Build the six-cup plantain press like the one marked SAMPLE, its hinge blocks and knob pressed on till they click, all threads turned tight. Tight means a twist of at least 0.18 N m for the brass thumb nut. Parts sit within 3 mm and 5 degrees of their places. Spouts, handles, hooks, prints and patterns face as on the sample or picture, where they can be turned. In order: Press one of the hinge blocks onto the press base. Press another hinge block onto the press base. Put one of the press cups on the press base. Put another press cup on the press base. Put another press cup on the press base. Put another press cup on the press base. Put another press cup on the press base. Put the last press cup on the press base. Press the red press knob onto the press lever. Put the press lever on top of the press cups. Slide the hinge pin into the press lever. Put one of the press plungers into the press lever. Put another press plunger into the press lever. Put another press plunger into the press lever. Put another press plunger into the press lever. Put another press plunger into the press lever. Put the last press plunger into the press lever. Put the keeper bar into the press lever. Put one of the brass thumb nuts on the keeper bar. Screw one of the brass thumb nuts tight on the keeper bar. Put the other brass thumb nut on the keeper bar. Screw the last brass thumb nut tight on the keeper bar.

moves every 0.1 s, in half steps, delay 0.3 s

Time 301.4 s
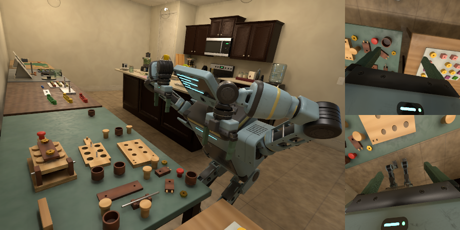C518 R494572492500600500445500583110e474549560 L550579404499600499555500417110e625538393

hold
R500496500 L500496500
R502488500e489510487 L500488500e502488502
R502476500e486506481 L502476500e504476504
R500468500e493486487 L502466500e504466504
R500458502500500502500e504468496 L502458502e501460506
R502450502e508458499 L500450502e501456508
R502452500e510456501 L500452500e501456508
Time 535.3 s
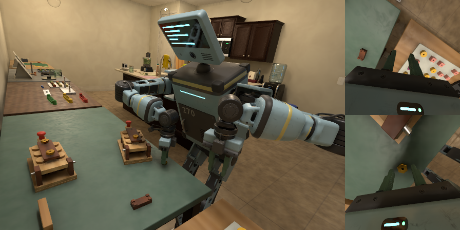C518 R506624447501600500517500599045e443553492 L548587381499600500584501445034e623542372

hold
R500500500500498500460
R500500500500498500460
R500500500500500500462
hold
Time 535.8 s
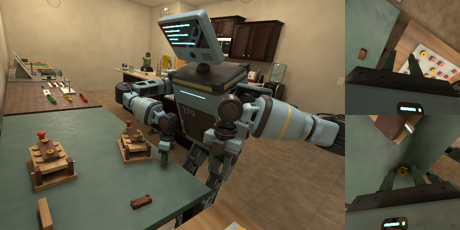C518 R506627447501600499517500599045e444555492 L548587381499600500584501445034e623542372

hold
hold
R500476500
R500452500
R500438500
R500432500
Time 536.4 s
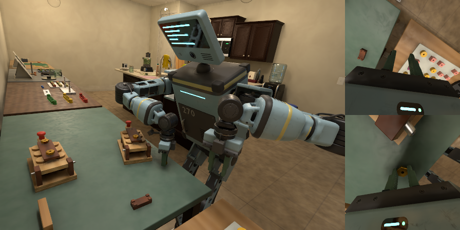C518 R506626447501600500516500599025e444555492 L548587381499600500584501445034e623542372

R498428500e498452502
R498430504500498500500
R487436513500490500500
R474446522500480500500
R461464531500470500500 L500500500
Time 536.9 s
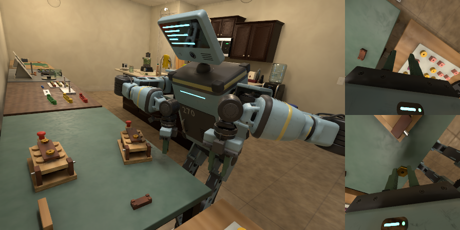C518 R505608447501600499516501599025e443545493 L548587381499600500584501445034e623542372

R455480536500464500500
R452488538502464500500
R454492540502464500500
R454492540500464500500
R452492540500464500500
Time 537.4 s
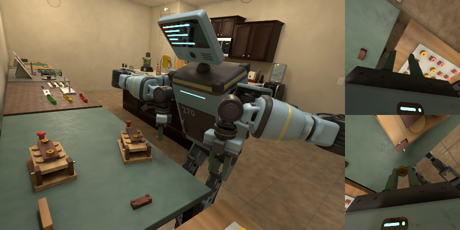C518 R496597454501600499491501600025e436538503 L548587381499600500584501445034e623542372

R452492540502462500500e480492562
R454492538502462500500
R454490538500464502500
R452492540500464500500
R452490540500462500500
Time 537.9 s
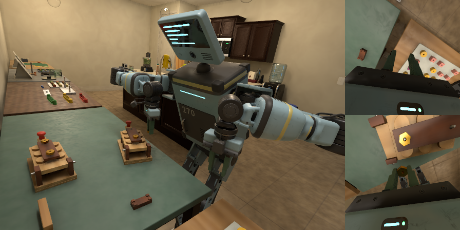C518 R483595465501600499457501590025e429538520 L548587381499600500584501445034e624542372

R454490538500462500500
R454490538500464500500
R452492540502464500500
R452492540502462502500e502496564
R454494538500462502500
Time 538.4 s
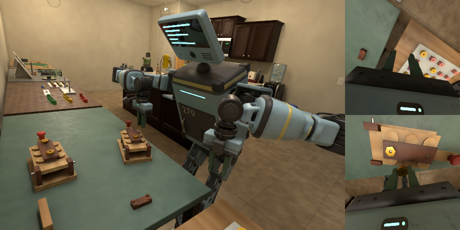C518 R470593476501600499428501570025e426538539 L548587381499600500584501445034e624542372

R457508534500466500500
R463526529500472500500
R478538518500484500500
R493540505500494500500
R500524500
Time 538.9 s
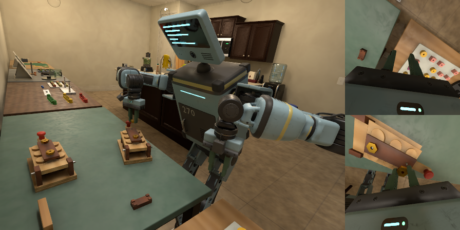C518 R457593486500600499409500542025e426540557 L548587381499600500584501445034e624542372

hold
R500500500
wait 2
R502504500
R502508500
R502512500
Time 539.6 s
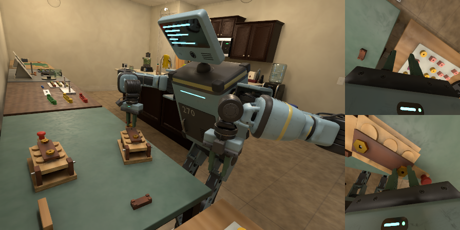C518 R455599488500600499407500538025e427544561 L548587381499600500584501445034e624542372

R502512500
R500510500
R500508500
R500506500
hold
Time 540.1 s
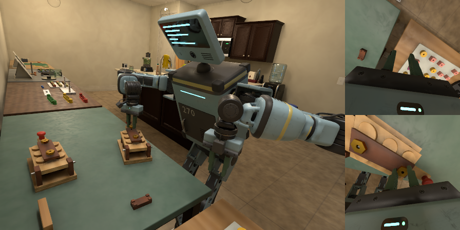C518 R455602488500600499407500538025e427545560 L548587381499600500584501445034e623542372

hold
R500502500500544500500e500496500
R500502500500588500500
R500502500500604500500
R500502500500604500500
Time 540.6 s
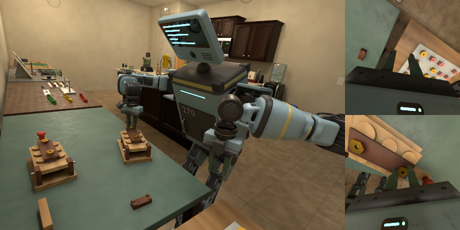C518 R455603488500600499409500542025e427545560 L548587381499600500584501445034e623542372

R500502500500604500500e500498500
R500502500500606500500
R500502498500606500500
R500502498500600500500
R500502498500576500500e500498498
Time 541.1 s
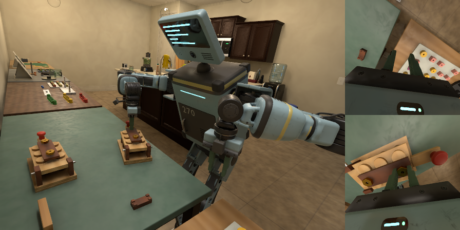C518 R455603488500600499483501599025e427545560 L548587381499600500584501445034e623542372

R500502498500550500500
R500502498500538500500
R500502500500534500500
R500502500500534500500
R500502498500540500500
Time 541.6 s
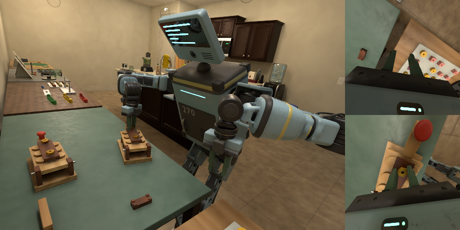C518 R455603488500600499552501585025e427545560 L548587381499600500584501445034e624542372

R500502498500564500500
R500502498500590500500e498498502
R500502498500602500500
R500502498500604500500
R500502498500604500500e500500498
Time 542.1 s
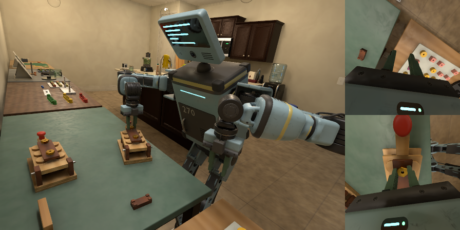C518 R455603488500600499586500552025e427546560 L548587381499600500584501445034e624542372

R500502500500604500500
R500502500500604500500
R500502500500606500500e500500500
R498502500500606500500
R498502500500604500500
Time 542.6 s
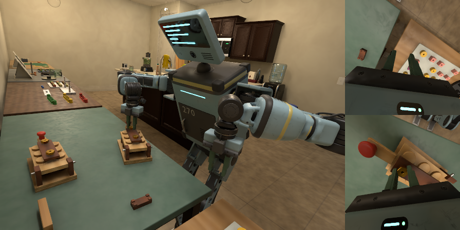C518 R455603488500600499590500457025e427546560 L548587381499600500584501445034e624542372

R498502500500604500500e500500500
R498502500500600500500
R498502500500576500500
R498502500500548500500
R498502500500536500500
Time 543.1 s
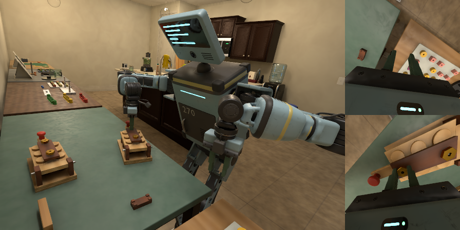C518 R455603488500600499514499401025e427546560 L548587381499600500584501445034e624542372

R498502500500534500500
R498502500500534500500
R498502500500540500500e500496502
R498502500500564500500
R498502500500582500500
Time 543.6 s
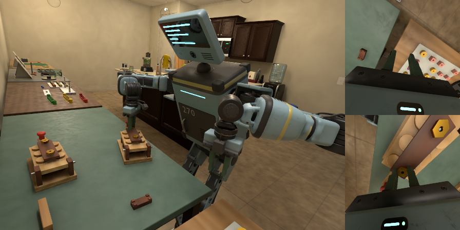C518 R455603488500600499469499405025e427547560 L548587381499600500584501445034e624542372

R498502500500558500500
R496502500500522500500
hold
R496502500
hold
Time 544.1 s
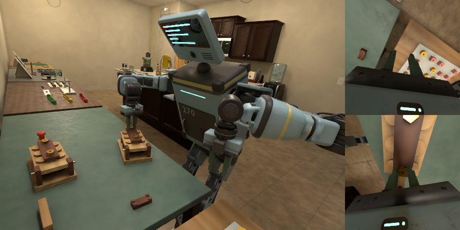C518 R455603487500600499426500432025e427547560 L548587381499600500584501445034e624542372

hold
hold
R500500500
hold
hold
hold
R500500500500500500511
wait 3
R498500500500482500500
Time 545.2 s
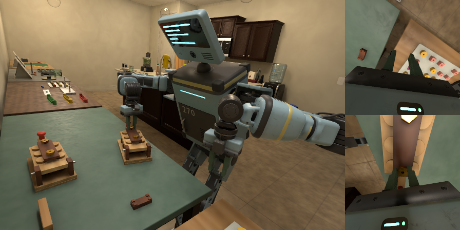C518 R455603487500600499426500433025e427547560 L548587381499600500584501445034e624542372

R498502500500438500500
R498502500500404500500
R498502500500392500500e500496500
R500500500500390500500
R500500500500390500500
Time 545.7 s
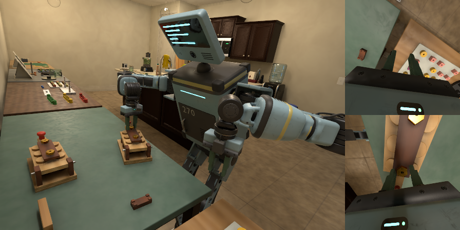C518 R455603487500600499434500425036e427547560 L548587381499600500584501445034e624542372

R500500500500390500500
R500500500500390500500e500494500
R500500500500390500500
R500500500498390500500
R500500500500390500500
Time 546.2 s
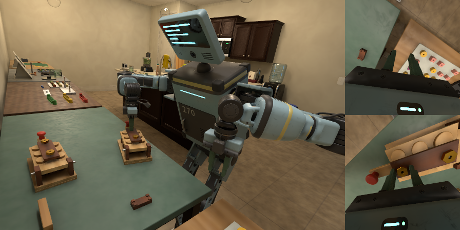C518 R455603487500600500540500408036e427547560 L548587381499600500584501445034e624542372

R500500500500390500500e500494498
R500500500500390500500
R500500500500390500500
R500500500500390500500
R500500500500390500500e500494498
